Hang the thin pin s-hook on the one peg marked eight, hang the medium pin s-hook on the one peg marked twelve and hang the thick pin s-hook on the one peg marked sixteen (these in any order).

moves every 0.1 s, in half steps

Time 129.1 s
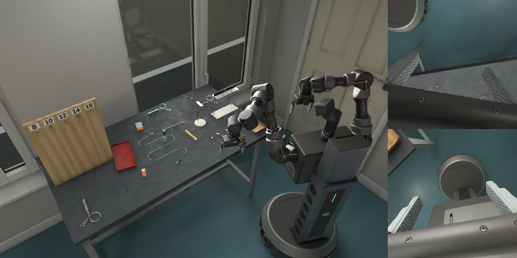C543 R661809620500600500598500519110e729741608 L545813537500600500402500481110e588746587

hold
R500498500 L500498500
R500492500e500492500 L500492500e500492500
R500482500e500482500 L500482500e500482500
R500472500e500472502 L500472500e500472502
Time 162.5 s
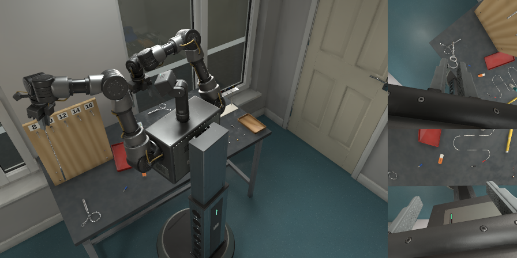C543 R426735561500600500568500574110e488667592 L338707483479598501526505597018e417662491

L491516507497502488500
L487522511496508478500
L481532515498514474500
L477540516500518478500
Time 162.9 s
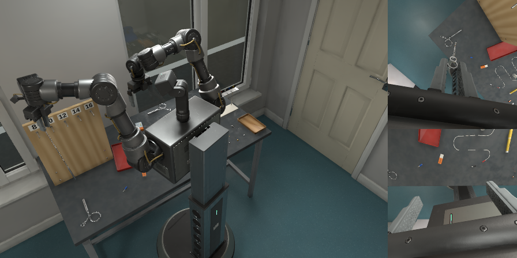C543 R426735561500600500568500574110e488667592 L335712485493600499532503595018e409663485

L474548520501518490500
L472554526502518500500
L469560534504520504500
L465566538506520506500
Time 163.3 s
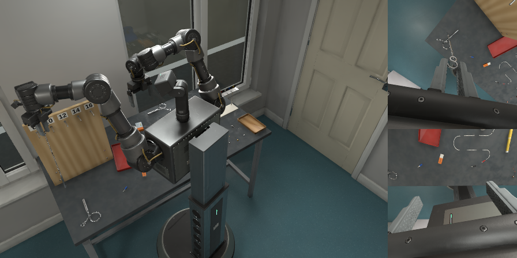C543 R426735562500600500568500574110e488667592 L329724491495600502545501589018e400666492

L457576537506522506500
L453582537508522507500
L451584539508522505500
L453578541508520507500
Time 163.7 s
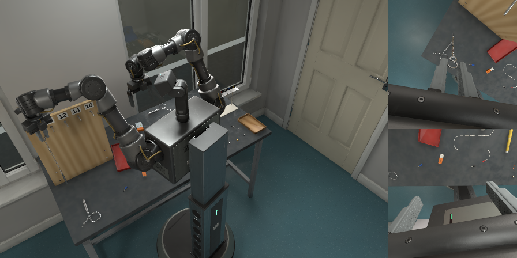C543 R426735561500600500568500574110e488667592 L320740498492599507557499582018e392673504

L455572543508522507500
L457566545506520506500
L457558543506520506500
L459550539505520508500
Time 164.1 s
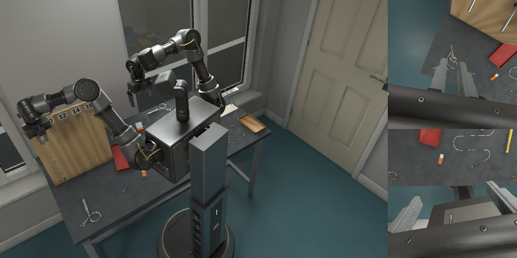C543 R426735562500600500568500574110e488667592 L311753507489599512569498573018e383680510

L463542535507520509500
L469534534507520509500
L476526532505520508500
L480518529505518508500
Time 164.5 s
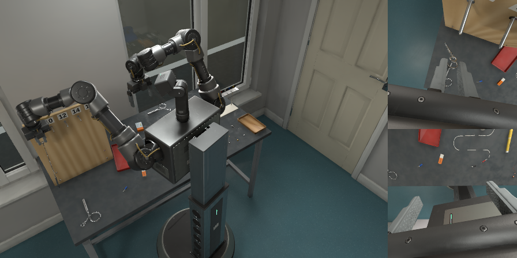C543 R426735561500600500568500574110e488667592 L305759513486597518578500563018e377685512

L482510523504514506500
L485506519504510504500
L489502513
L495500508502502500500
